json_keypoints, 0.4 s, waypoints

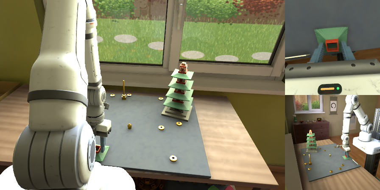R 345 55 43, -16 2 -99, -10 -100 0, 44. Base. Camera -159 -167 600, 86 7 -51, 10 -99 2
{"arm": {"points": [363.9, 53.0, 161.1, 348.3, 86.6, 42.6, 341.9, 23.3, 42.5]}, "base": [0.0, 0.0, 0.000]}

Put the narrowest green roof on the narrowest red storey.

{"arm": {"points": [364.5, 53.1, 161.7, 347.8, 76.5, 43.2, 343.5, 33.7, 43.1]}, "base": [-0.1, 0.0, 0.000]}
